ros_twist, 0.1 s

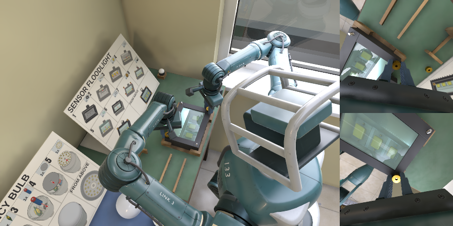R 317 -239 847, 0 0 -100, 84 -54 0, 20. L 399 -48 846, 0 0 -100, 81 59 0, 21. Base. Camera 77 351 1721, 34 -46 -82, -84 -54 -5

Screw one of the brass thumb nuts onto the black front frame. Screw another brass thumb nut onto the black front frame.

right_twist: {linear: {x: 0.000, y: 0.000, z: 0.000}, angular: {x: 0.00, y: 0.00, z: -2.17}}
right_gripper: {position: 0.015}
left_twist: {linear: {x: 0.005, y: -0.008, z: -0.001}, angular: {x: 0.00, y: -0.02, z: -2.25}}
left_gripper: {position: 0.015}
cmd_vel: {linear: {x: 0.000, y: 0.000}, angular: {z: 0.00}}
